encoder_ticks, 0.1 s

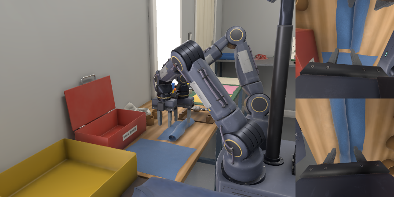R joints -14 24 5 110 -25 55 -56, 407 -131 56, 0 1 -100, 100 0 0, 57. L joints -23 39 14 90 -27 66 -41, 445 0 77, 0 0 -100, -100 0 0, 38. Torso joints 422. Camera -61 1112 560, 45 -85 -28, -89 -46 -4
1890,2316,2099,3300,1761,2678,1411,57,1789,2492,2202,3076,1735,2802,1581,38,422

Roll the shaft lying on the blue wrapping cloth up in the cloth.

1888,2310,2102,3293,1765,2693,1409,57,1789,2492,2202,3076,1735,2802,1580,38,422
